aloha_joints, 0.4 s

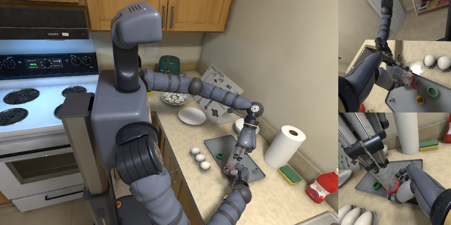R joints 24 33 -42 90 79 -33 23, 544 -51 959, -12 82 -56, 99 14 0, 31, tips 16 15 124, 16 77 126, 6 45 63, -10 43 56, -22 42 51. L joints 78 9 -80 59 111 -80 -76, 542 -46 1069, 0 0 -100, 53 85 0, 44, tips 19 -17 125, 23 -77 125, 6 -76 126, -10 -43 56, -22 -41 51. Torso joints 830. Base. Camera 50 -524 1719, 21 77 -61, 98 -20 9
[1.361, 0.153, -1.395, 1.029, 1.942, -1.405, -1.322, 0.46, 0.019, -0.017, 0.125, 0.023, -0.077, 0.125, 0.006, -0.076, 0.126, -0.010, -0.043, 0.056, -0.022, -0.041, 0.051, 0.425, 0.581, -0.726, 1.568, 1.387, -0.572, 0.405, 0.32, 0.016, 0.015, 0.124, 0.016, 0.077, 0.126, 0.006, 0.045, 0.063, -0.010, 0.043, 0.056, -0.022, 0.042, 0.051, 0.830, 0.000, 0.000, 0.000]

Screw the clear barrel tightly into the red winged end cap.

[1.377, 0.346, -1.485, 1.401, 1.723, -0.993, -0.571, 0.59, 0.015, -0.011, 0.125, 0.024, -0.082, 0.125, 0.006, -0.083, 0.126, -0.010, -0.040, 0.064, -0.022, -0.039, 0.055, 0.426, 0.579, -0.727, 1.561, 1.396, -0.577, 0.394, 0.17, 0.015, 0.036, 0.120, 0.018, 0.056, 0.122, 0.006, 0.045, 0.063, -0.011, 0.043, 0.055, -0.021, 0.041, 0.051, 0.830, 0.000, 0.000, 0.000]
